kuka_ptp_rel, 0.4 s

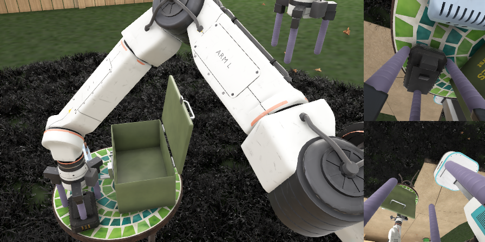R joints 133 29 72 102 93 106 -129, 508 -41 938, 0 0 -100, -30 -95 0, 116. L joints 116 5 -43 98 74 -50 -36, 496 560 573, 0 0 -100, 50 -87 0, 85. Torso joints 497. Camera -131 514 1254, 77 -29 -57, -35 -94 1

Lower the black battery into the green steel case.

R: PTP_REL {A1 0.05, A2 0.13, A3 0.03, A4 0.16, A5 0.00, A6 -0.03, A7 0.05}
L: PTP_REL {A1 2.84, A2 -1.11, A3 -1.26, A4 1.29, A5 -1.68, A6 -1.79, A7 1.72}
L: GRIP(75.4)
